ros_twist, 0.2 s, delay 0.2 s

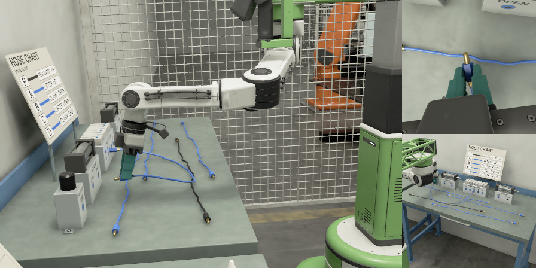R 867 257 92, 24 7 -97, 24 -97 -1, 14. Base. Camera 778 1366 503, -11 -96 -27, -99 13 -4

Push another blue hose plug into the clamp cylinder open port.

twist: {linear: {x: 0.103, y: -0.063, z: -0.085}, angular: {x: 0.02, y: 0.02, z: -0.50}}
gripper: {position: 0.000}
cmd_vel: {linear: {x: 0.000, y: 0.000}, angular: {z: 0.00}}
